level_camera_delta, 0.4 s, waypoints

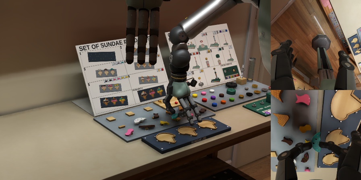R 185 711 1597, 1 100 -1, 69 -1 -73, 17, tips 0 -19 129, 23 95 135, 0 15 130, -23 96 134. L 24 258 935, 0 100 0, 4 0 100, 126, tips 0 76 145, 23 -74 147, 0 -74 147, -23 -74 147. Base. Camera 765, 1 36 93, 100 -4 0

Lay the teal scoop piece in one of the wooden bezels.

R597506514501505502497t500501499i500500500m500498499r500500500 L500500500500500500500 B500500500
